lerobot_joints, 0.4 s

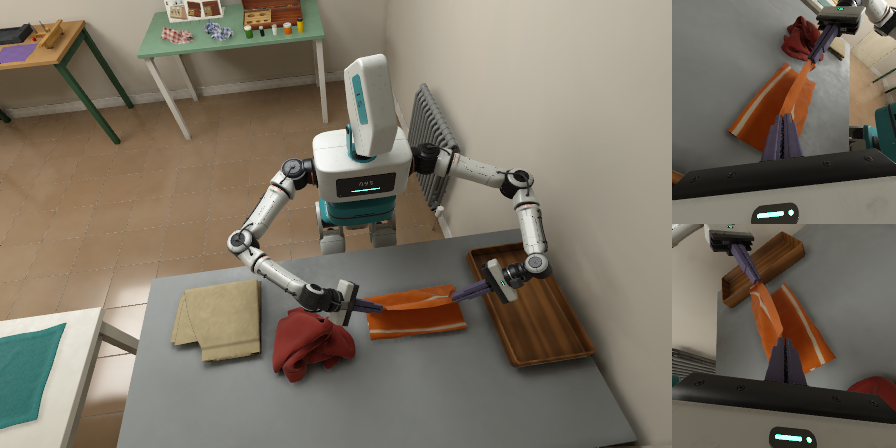R joints 78 41 -78 89 120 -57 -13, 510 -19 100, 0 78 -62, 76 -40 -51, 2. L joints 90 61 -95 76 143 -76 -42, 511 247 104, 0 -78 -62, -73 -43 54, 3. Torso joints 270. Base. Camera 886 -160 1143, -58 4 -82, 12 99 -4
{"right_j1.pos": 77.8, "right_j2.pos": 40.8, "right_j3.pos": -78.4, "right_j4.pos": 89.5, "right_j5.pos": 119.7, "right_j6.pos": -57.4, "right_j7.pos": -12.6, "right_grip.pos": 2, "left_j1.pos": 89.8, "left_j2.pos": 61.4, "left_j3.pos": -95.0, "left_j4.pos": 75.9, "left_j5.pos": 142.5, "left_j6.pos": -75.5, "left_j7.pos": -41.6, "left_grip.pos": 2, "t1.pos": 269.7, "forward.pos": 0.0, "left.pos": 0.0, "turn_left.pos": 0.0}

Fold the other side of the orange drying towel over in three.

{"right_j1.pos": 82.3, "right_j2.pos": 36.1, "right_j3.pos": -83.3, "right_j4.pos": 82.3, "right_j5.pos": 119.9, "right_j6.pos": -59.7, "right_j7.pos": 0.5, "right_grip.pos": 4, "left_j1.pos": 92.3, "left_j2.pos": 56.0, "left_j3.pos": -98.7, "left_j4.pos": 70.1, "left_j5.pos": 140.4, "left_j6.pos": -75.8, "left_j7.pos": -27.5, "left_grip.pos": 0, "t1.pos": 269.4, "forward.pos": -0.2, "left.pos": 0.0, "turn_left.pos": 0.0}
